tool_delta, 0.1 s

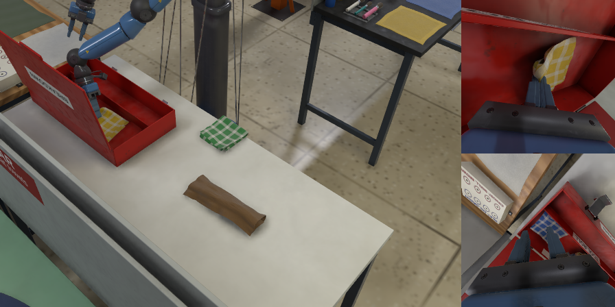R -595 1095 1693, -39 88 -25, 89 43 12, 35. L -486 1268 1408, 27 83 -48, 63 -53 -57, 3. Base. Camera 1305, 2 72 69, 100 -3 0

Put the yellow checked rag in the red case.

R500500500 L499483493508501499497 B500500500
